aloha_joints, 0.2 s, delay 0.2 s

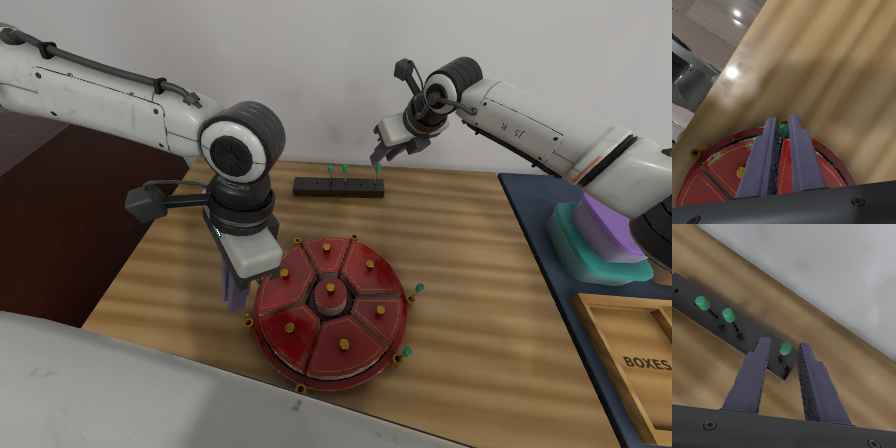R joints 83 9 -82 62 -108 61 16, 667 38 889, 42 33 -84, 62 -79 0, 30. L joints 109 43 -110 131 110 -91 43, 255 211 892, -26 23 -94, 65 76 0, 11. Torso joints 310. Base. Head 14 52. Camera 143 19 1273, 60 15 -78, 25 -97 0
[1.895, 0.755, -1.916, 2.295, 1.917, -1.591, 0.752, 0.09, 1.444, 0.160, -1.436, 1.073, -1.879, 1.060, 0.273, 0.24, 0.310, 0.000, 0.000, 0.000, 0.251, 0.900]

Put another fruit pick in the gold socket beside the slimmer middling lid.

[1.874, 0.766, -1.932, 2.313, 1.891, -1.567, 0.785, 0.00, 1.431, 0.116, -1.435, 0.998, -1.889, 1.017, 0.245, 0.24, 0.310, 0.000, 0.000, 0.000, 0.252, 0.900]
